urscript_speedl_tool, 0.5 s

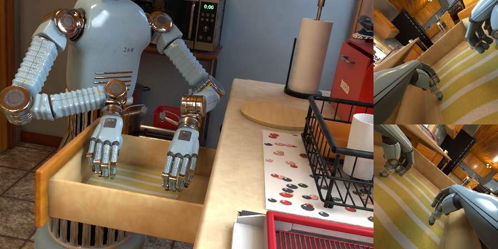R -155 547 1133, 4 100 0, 0 0 -100, 36, tips 16 63 127, 25 116 127, 7 115 127, -11 116 122, -27 119 106. L 22 547 1096, 0 100 -1, 16 1 99, 36, tips 16 -64 127, 25 -116 127, 6 -115 127, -11 -117 122, -28 -119 106. Camera 1302, 4 32 95, 99 -11 0

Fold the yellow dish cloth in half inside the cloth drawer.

speedl(in_tool([-0.001, -0.001, 0.000, 0.00, -0.01, 0.00]), a=5) # right
rq_move(168) # right
set_thumb([0.000, 0.000, 0.000]) # right
set_index([0.000, 0.000, 0.000]) # right
set_middle([0.000, 0.000, 0.000]) # right
set_ring([0.000, 0.000, 0.000]) # right
set_little([0.000, 0.000, 0.000]) # right
speedl(in_tool([-0.004, 0.001, 0.002, 0.00, 0.00, 0.00]), a=5) # left
rq_move(172) # left
set_thumb([0.000, 0.000, 0.000]) # left
set_index([0.000, 0.000, 0.000]) # left
set_middle([0.000, 0.000, 0.000]) # left
set_ring([0.000, 0.000, 0.000]) # left
set_little([0.000, 0.000, 0.000]) # left
